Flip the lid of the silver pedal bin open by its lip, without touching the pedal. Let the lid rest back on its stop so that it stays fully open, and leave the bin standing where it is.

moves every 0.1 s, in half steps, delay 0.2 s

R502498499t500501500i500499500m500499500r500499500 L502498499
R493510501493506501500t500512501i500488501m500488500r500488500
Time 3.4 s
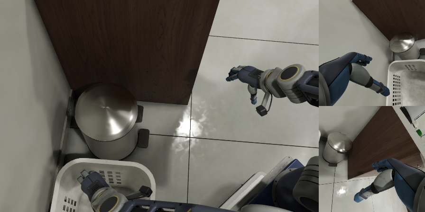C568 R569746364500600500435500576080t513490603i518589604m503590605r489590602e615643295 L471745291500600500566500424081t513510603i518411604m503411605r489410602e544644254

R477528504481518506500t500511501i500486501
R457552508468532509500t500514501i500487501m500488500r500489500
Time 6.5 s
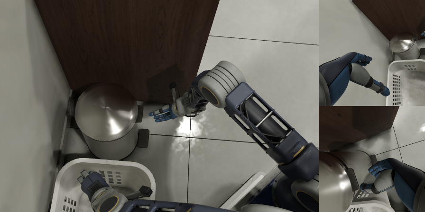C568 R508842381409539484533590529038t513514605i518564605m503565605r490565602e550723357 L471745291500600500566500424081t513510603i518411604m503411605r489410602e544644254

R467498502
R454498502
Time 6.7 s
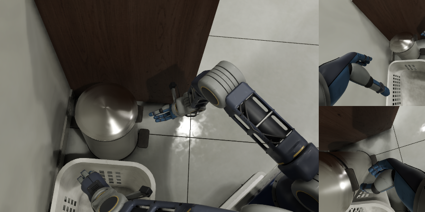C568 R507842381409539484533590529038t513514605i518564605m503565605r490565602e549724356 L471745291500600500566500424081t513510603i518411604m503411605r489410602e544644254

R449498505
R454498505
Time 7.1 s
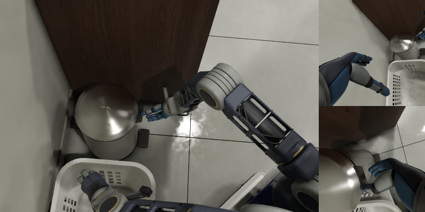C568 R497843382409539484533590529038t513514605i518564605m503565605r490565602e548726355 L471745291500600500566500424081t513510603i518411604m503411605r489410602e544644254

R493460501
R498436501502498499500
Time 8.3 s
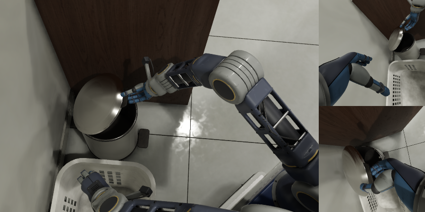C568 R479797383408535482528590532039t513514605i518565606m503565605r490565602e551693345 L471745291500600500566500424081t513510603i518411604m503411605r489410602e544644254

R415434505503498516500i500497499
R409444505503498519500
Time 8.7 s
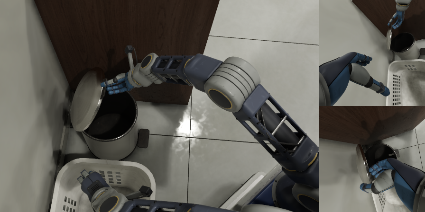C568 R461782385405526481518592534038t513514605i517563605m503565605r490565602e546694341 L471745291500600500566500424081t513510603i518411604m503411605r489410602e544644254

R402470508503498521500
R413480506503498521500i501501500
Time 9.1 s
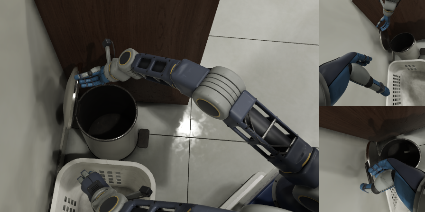C568 R440774386403512479504593536037t513514605i517562605m503565605r490565602e540707340 L471745291500600500566500424081t513510603i518411604m503411605r489410602e544644254

R464496502501500510500
R483498502
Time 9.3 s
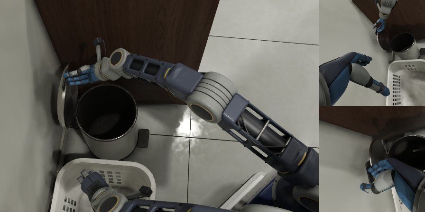C568 R434774387402507479499593537037t513514605i518563605m503565605r490565602e539711340 L471745291500600500566500424081t513510603i518411604m503411605r489410602e544644254

hold
R502496499501500502500
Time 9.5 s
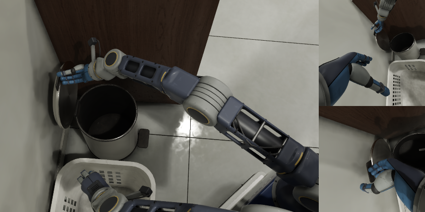C568 R430773387402504479495593537038t513514605i518564605m503565605r490565602e538716341 L471745291500600500566500424081t513510603i518411604m503411605r489410602e544644254

hold
hold
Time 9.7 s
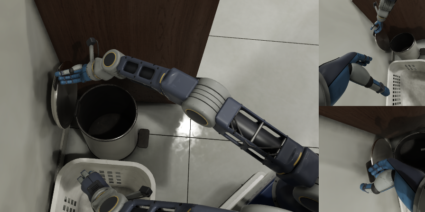C568 R429773387402503479495593537038t513514605i518564605m503565605r490565602e537717340 L471745291500600500566500424081t513510603i518411604m503411605r489410602e544644254

hold
hold
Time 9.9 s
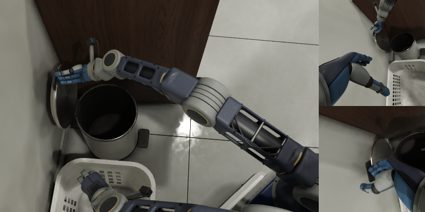C568 R429773387402503479494593538038t513514605i518564605m503565605r490565602e537716341 L471745291500600500566500425081t513510603i518411604m503411605r489410602e544644254

R514494501t500488500i500512500m500512500r500512500
R528490499t500477499i500524500m500523501r500522500
R546482498t500478498i500522499m500523500
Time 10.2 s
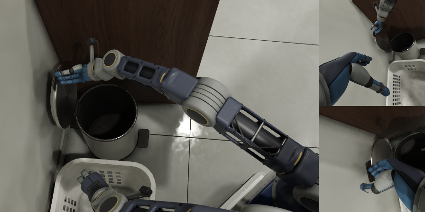C568 R430773387402503479494593538039t513513605i518565605m503565605r490565602e538715341 L471745291500600500566500424081t513510603i518411604m503411605r489410602e544644254

R557476496i500513498r500512499e535430512
R570464495t500494499r500506499
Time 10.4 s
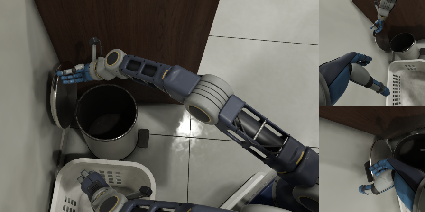C568 R433772387402503479494593538070t513499605i518582606m503580606r489580603e541709343 L471745291500600500566500424081t513510603i518411604m503411605r489410602e544644254

R573458492
R569458494
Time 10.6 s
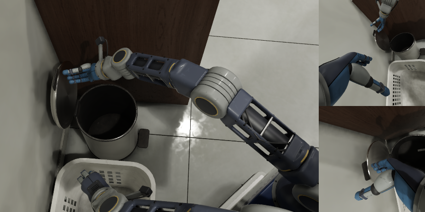C568 R440769387402503479495592538080t513491603i518586605m503589606r489587602e545700344 L471745291500600500566500425081t513510603i518411604m503411605r489410602e544644254

R557464496r500501500
R543470497
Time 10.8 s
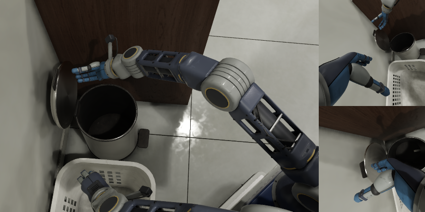C568 R447765386402503479494592538080t513489603i518586605m503590605r489589602e551692345 L471745291500600500566500425081t513510603i518411604m503411605r489410602e544644254

R529478496
R516488497
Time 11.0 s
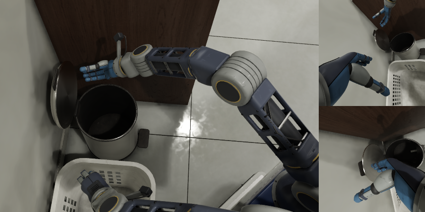C568 R453761386402503479495592538080t513489603i518586605m503590605r489590602e554688345 L471745291500600500566500425081t513510603i518411604m503411605r489410602e544644254

hold
hold
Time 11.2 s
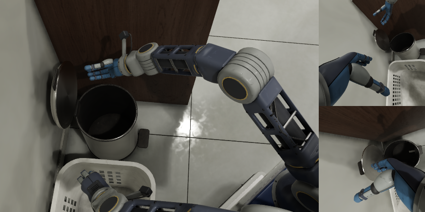C568 R455759385402503479495592538080t513489603i518586605m503590605r489590602e556686345 L471745291500600500566500424081t513510603i518411604m503411605r489410602e544644254

hold
hold
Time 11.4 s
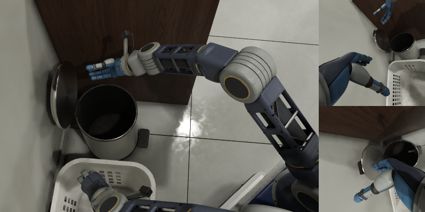C568 R456759385402503479495593538080t513489603i518586605m503590605r489590602e556686345 L471745291500600500566500424081t513510603i518411604m503411605r489410602e544644254

hold
hold
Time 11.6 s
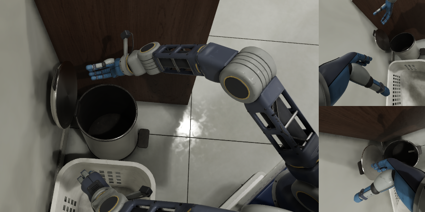C568 R456759385402503479495593538080t513489603i518586605m503590605r489590602e556686345 L471745291500600500566500424081t513510603i518411604m503411605r489410602e544644254

hold
hold
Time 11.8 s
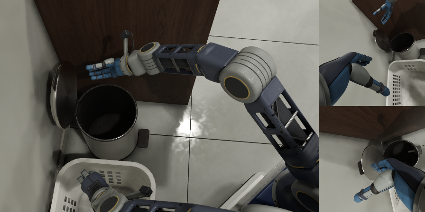C568 R456759385402503479495593538080t513489603i518586605m503590605r489590602e556686345 L471745291500600500566500424081t513510603i518411604m503411605r489410602e544644254

hold
hold
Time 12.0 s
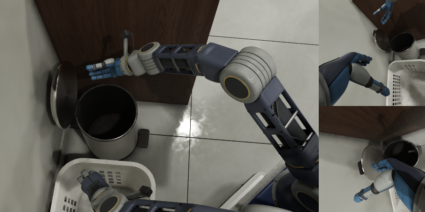C568 R456759385402503479495593538080t513489603i518586605m503590605r489590602e556686345 L471745291500600500566500424081t513510603i518411604m503411605r489410602e544644254

done
